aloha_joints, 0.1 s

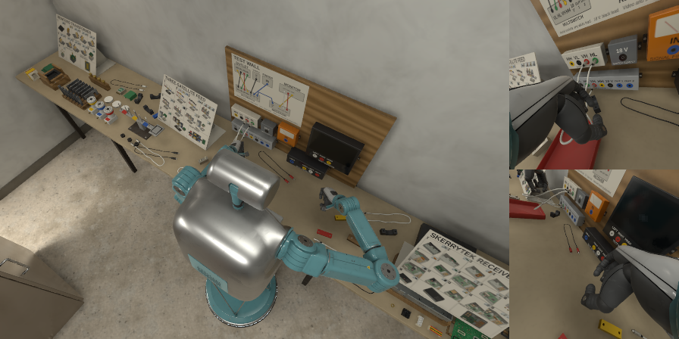R joints 54 67 -64 122 72 -48 24, 411 -198 179, -14 22 -96, 84 54 0, 11, tips 18 29 107, 17 66 108, 7 43 74. L joints 5 20 -5 131 0 -87 62, 451 277 153, 29 -25 -92, -75 -66 -5, 10, tips 18 -29 106, 18 -65 108, 6 -43 74. Torso joints 365. Base. Camera -268 -274 1418, 45 30 -84, 56 -83 1
[0.082, 0.354, -0.090, 2.278, 0.001, -1.524, 1.076, 0.11, 0.018, -0.029, 0.106, 0.018, -0.065, 0.108, 0.006, -0.043, 0.074, 0.951, 1.178, -1.116, 2.129, 1.256, -0.839, 0.416, 0.11, 0.018, 0.029, 0.107, 0.017, 0.066, 0.108, 0.007, 0.043, 0.074, 0.365, 0.000, 0.000, 0.000]

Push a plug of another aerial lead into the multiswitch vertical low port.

[-0.024, 0.452, -0.041, 2.284, 0.314, -1.358, 0.938, 0.11, 0.017, -0.029, 0.106, 0.017, -0.065, 0.107, 0.006, -0.044, 0.074, 0.951, 1.178, -1.116, 2.128, 1.256, -0.839, 0.415, 0.11, 0.017, 0.029, 0.106, 0.017, 0.065, 0.108, 0.007, 0.044, 0.073, 0.365, 0.000, 0.000, 0.000]
